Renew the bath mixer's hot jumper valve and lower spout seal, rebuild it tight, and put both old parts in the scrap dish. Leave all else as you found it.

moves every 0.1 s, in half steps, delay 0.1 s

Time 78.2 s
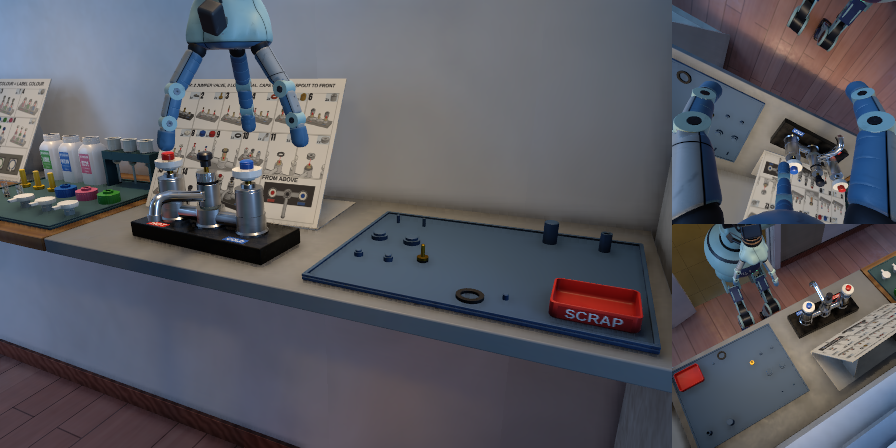C518 R471517393500600500412500548142t500418647i571541647m429541647e415433329

hold
B505499500
B516496499
B531492499
B544489499
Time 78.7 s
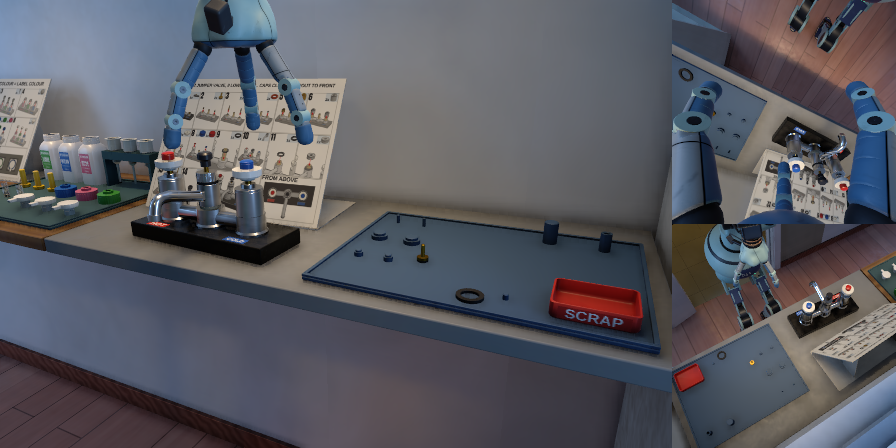C518 R475517398501600500412500548142t500418647i571541647m429541647e420433334

B552487498
B554487498
B551488498
B542490499
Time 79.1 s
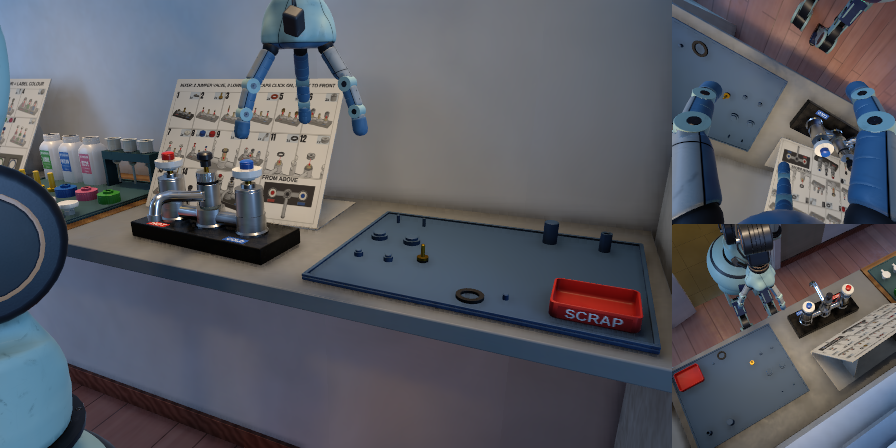C518 R490517414500600500413500549142t500418647i571541647m429541647e432433347

B530493499
B514496499
hold
hold
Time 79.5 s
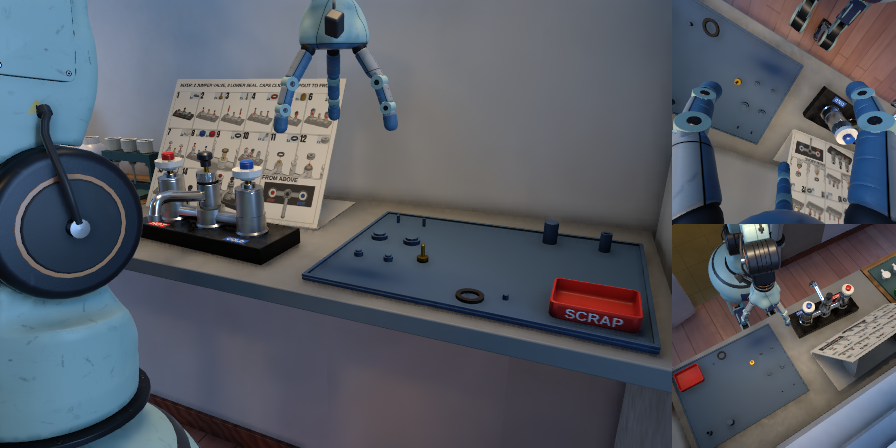C518 R499517422500600500413500549142t500418647i571541647m429541647e442433358

hold
hold
hold
hold
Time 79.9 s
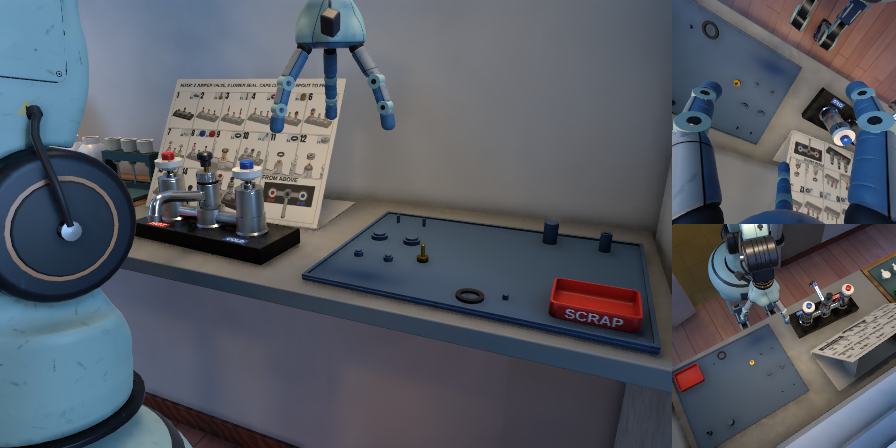C518 R498517421500600500413500549142t500418647i571541647m429541647e441433357

R490498506500502500500t500502500i498499500m502499500
R477498516500504500500t500512500i490494500m510494500
R463496527500508500500i490494500m510494500
R449496535500512500500t500510500i491495500m509495500
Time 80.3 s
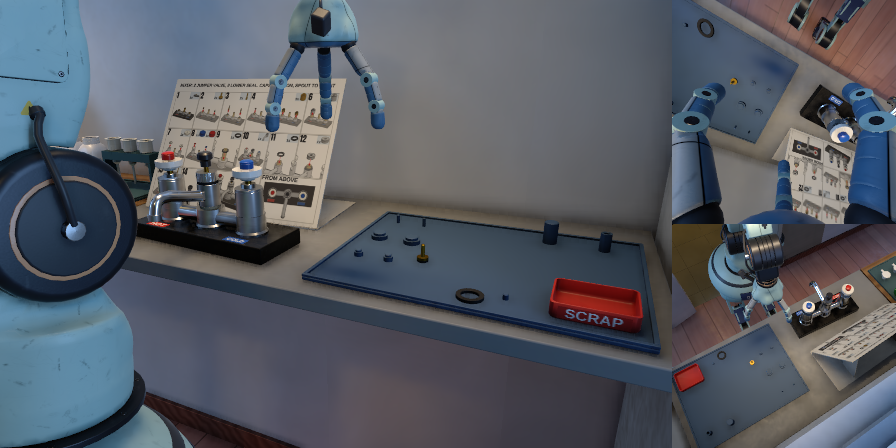C518 R494517424500600500414500551134t500425647i565537647m435537647e441433357

R434494545500516500500t500507499i491495499m509495499
R425492553502522501500t500506500i491495500m509495500
R418492557501526503500t500505500i491495500m509495500
R417492558501526503500t500506500i490494500m510494500
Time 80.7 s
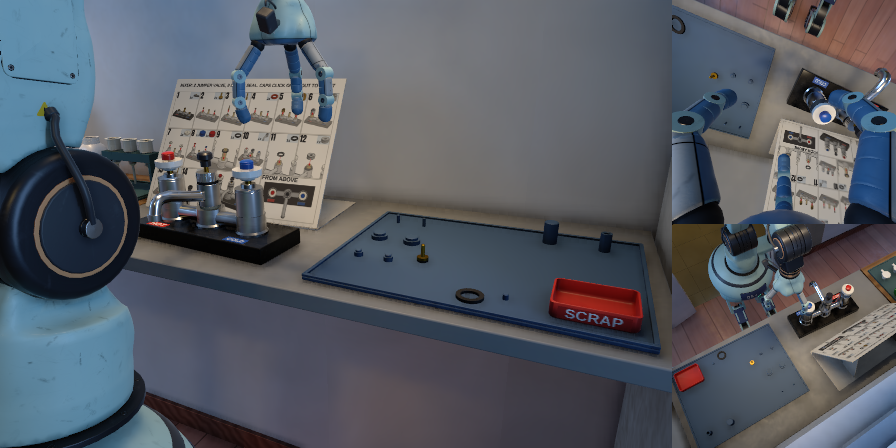C518 R477515436501600500424501565108t500436647i553530647m447530647e443433357

R416492560502528501500t500507500i490494500m510494500
R416492560502528501500t500508500i490494500m510494500
R416494560501526503500t500508500i490494500m510494500
R418498557501524503500t500508500i490494500m510494500
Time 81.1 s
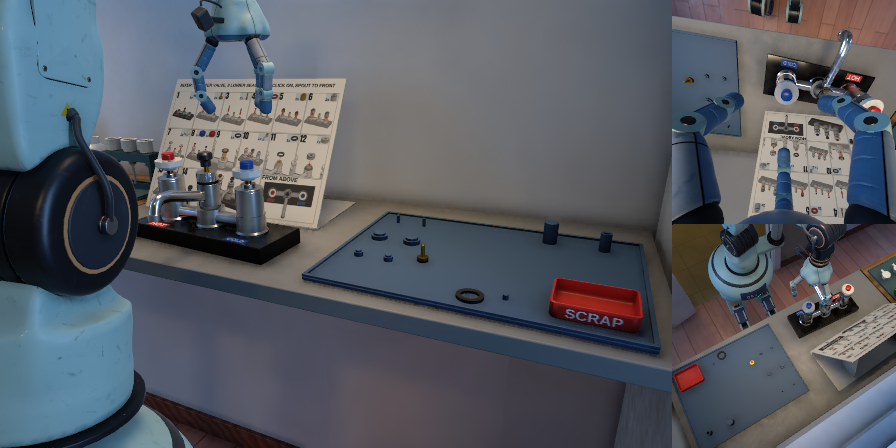C518 R461513447501600500437501577088t500443647i543524647m457524647e445434361

R429506551501520503500t500508500i489494500m511494500
R440514544501516503500t500508500i489494500m511494500
R460522530502512501500t500511500i495497500m505497500
R477528516502508501500t500512500i495497500m505497500
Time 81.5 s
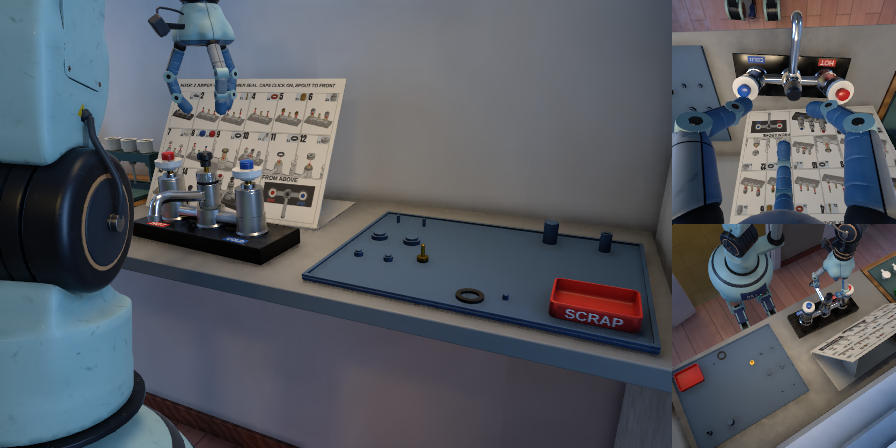C518 R446515458501600499448501586062t500453647i531518647m469518647e445436371

R491526507t500512500
R498520503t500503499i494497498m506497498
R500510500t500513496i481489492m519489492
Rt500505499i495497498m505497498
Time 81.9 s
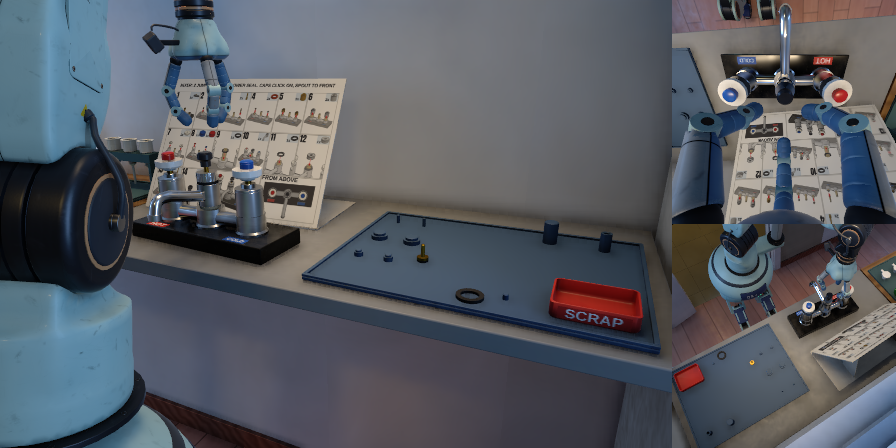C518 R444520459500600500451500587048t500464646i526515646m474515646e445437374

Rt500514497i488493495m512493495
R500500500t500498502i511506504m489506504
R500502500500502500500
R498510499500508500500
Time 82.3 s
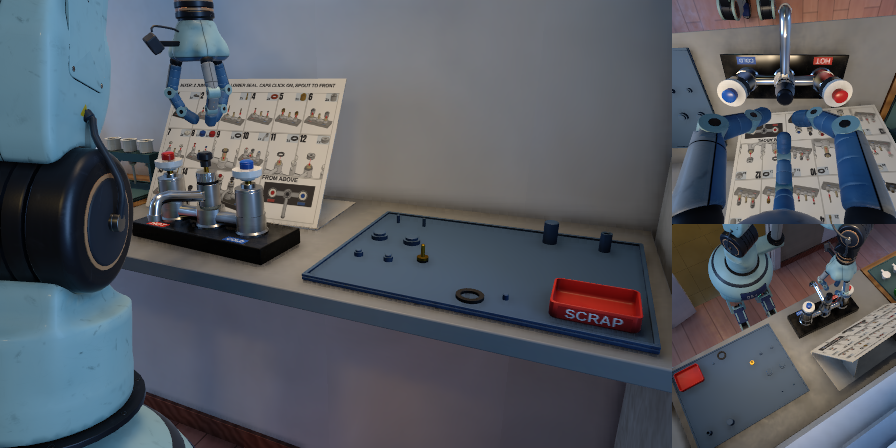C518 R444521459500600500451500587031t500473645i519511644m481511644e445437374

R496520495500516500500t500497501
R496528495500524500500
R496530495500530500500
R497528494500534500500
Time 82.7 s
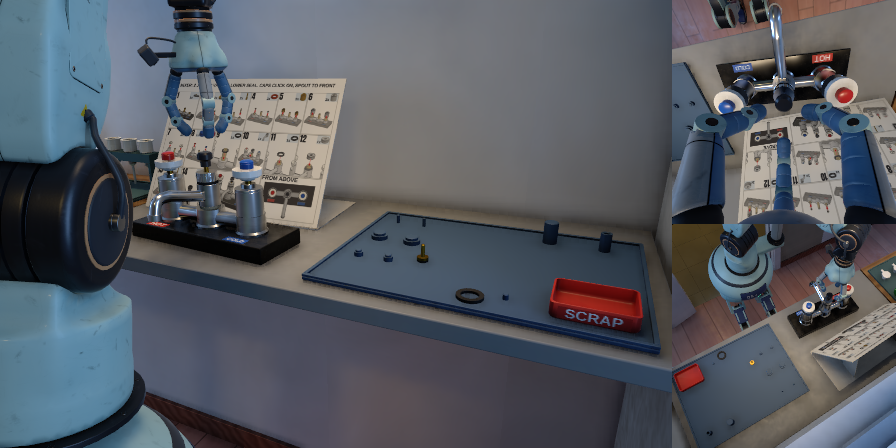C518 R444526458500600500466500594047t500469647i527516646m473516646e445437374

R498528496500534500500
R498526496500532500500
R498526499500532500500
R498528499500532500500
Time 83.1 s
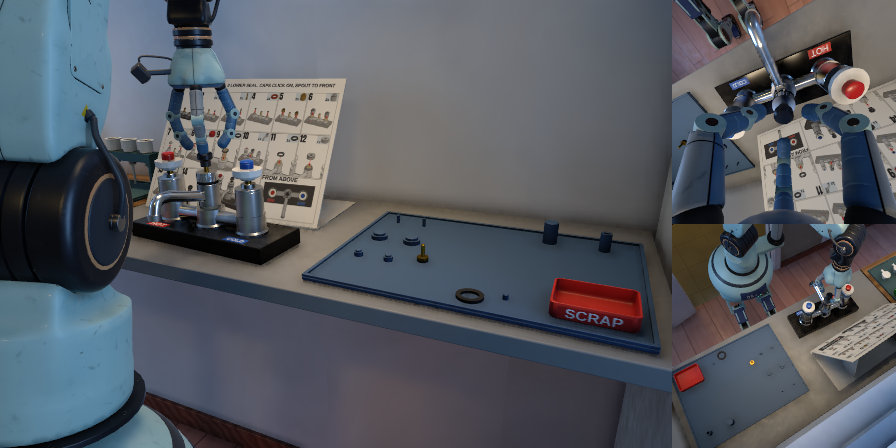C518 R443531457500600500488500599047t500469647i527516646m473516646e445437375

R499530497500532500500
R499530497500532500500
R498530499500530500500
R500528500500522500500
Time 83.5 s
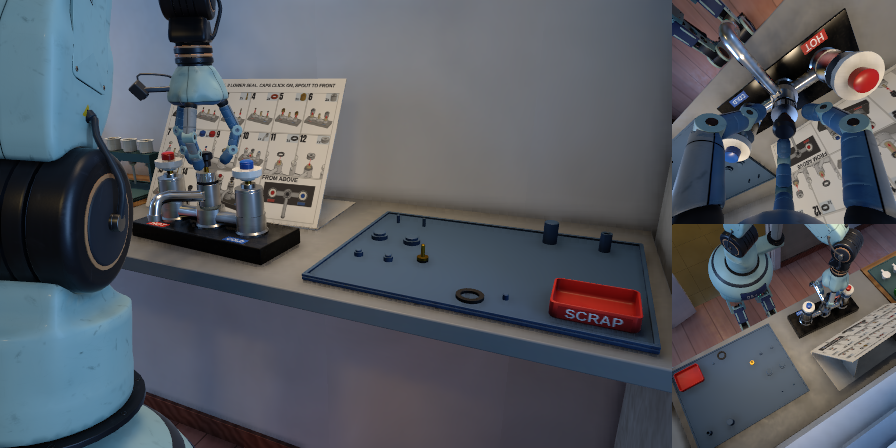C518 R443538457500600500513500599047t500469647i527516646m473516646e445438377

R500526500500512500500
R500518500
R500510500
R500504500
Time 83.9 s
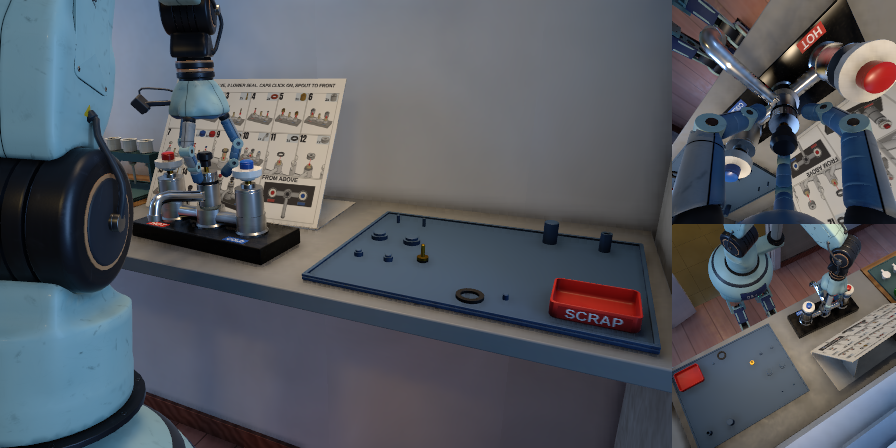C518 R443543457500600500521500598047t500469647i527516646m473516646e445439380

R500502500
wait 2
Rt500505500i496498500m504498500
hold
Rt500505500i496498500m504498500
